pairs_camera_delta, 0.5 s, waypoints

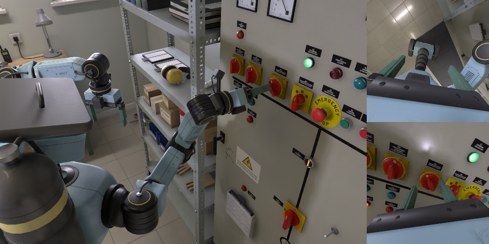R 235 -100 860, 88 -31 36, 35 -7 -93, 55. L -268 -5 1004, 4 82 57, 96 12 -25, 110. Camera 1827, -4 -82 -57

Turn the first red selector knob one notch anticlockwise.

R: position x=-86 y=-80 z=+117 rotation rx=+25.9 ry=-10.5 rz=+10.4 | L: position x=+0 y=+0 z=+0
